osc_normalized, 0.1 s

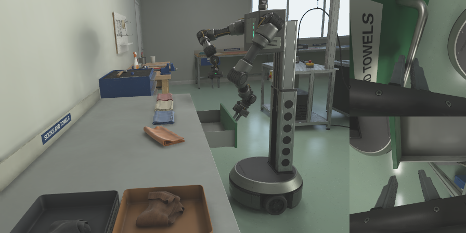R 354 -188 903, -2 7 -100, 98 21 0, 40. L 266 60 680, 56 0 -83, -83 0 -56, 12. Base. Camera 736 2097 1321, -2 -96 -27, -100 3 -5

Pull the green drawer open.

[0.000, 0.000, 0.000, 0.000, 0.000, 0.000, 0.27, -0.016, 0.000, 0.000, 0.000, 0.000, 0.000, 0.99, 0.000, 0.000, 0.000]
